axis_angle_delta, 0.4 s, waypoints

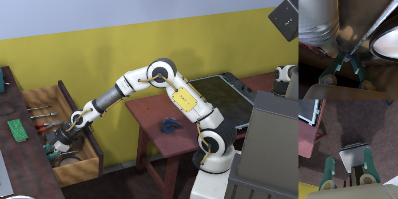R 445 7 260, 0 0 -100, 0 -100 0, 72. L -77 731 204, -38 53 -75, -70 -70 -14, 13. Camera -1049 112 1226, 80 22 -56, 32 -94 9

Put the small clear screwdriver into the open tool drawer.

right position: 0.0 0.0 0.0; rotation: 0.82 -0.56 -0.05 0.1
left position: 0.0 -0.2 -0.7; rotation: 0.49 0.55 0.67 0.2; gripper: 0.0
